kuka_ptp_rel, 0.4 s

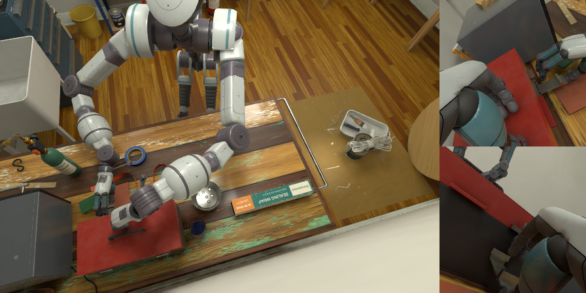R joints 58 55 -47 106 -30 -34 89, 839 -296 70, 74 6 -67, 67 6 74, 55, tips 20 19 153, 30 94 154, 6 94 154. L joints 101 9 -52 66 69 -76 -21, 891 -122 198, -1 0 -100, -43 90 1, 41, tips 21 -27 154, 30 -89 154, 6 -89 155. Torso joints 389. Base. Camera 1024 244 1192, -44 -4 -90, -9 100 0

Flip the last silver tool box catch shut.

R: PTP_REL {A1 0.88, A2 1.95, A3 0.73, A4 3.21, A5 0.73, A6 -1.35, A7 0.17}
R: GRIP(54.0)
R: SET_thumb({thumb_x 0.9, thumb_y -0.9, thumb_z -0.1})
R: SET_index({index_x 0.0, index_y 2.5, index_z -0.1})
R: SET_middle({middle_x 0.0, middle_y 2.8, middle_z 0.0})
L: GRIP(40.0)
L: SET_thumb({thumb_x 0.1, thumb_y -0.1, thumb_z -1.0})
